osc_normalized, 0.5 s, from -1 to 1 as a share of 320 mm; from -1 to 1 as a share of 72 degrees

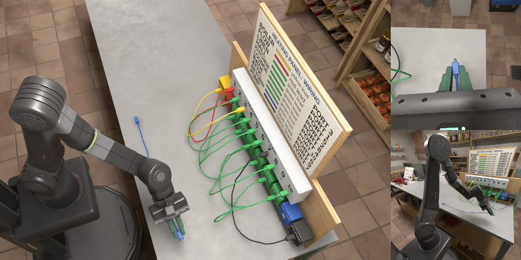R 424 -341 105, 8 -60 -79, -99 -13 0, 13. Base. Camera 377 -622 1178, 18 49 -85, 94 -35 0

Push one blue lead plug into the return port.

[0.227, -0.109, 0.108, 0.000, -0.002, 0.401, 1.00, 0.000, 0.000, 0.000]
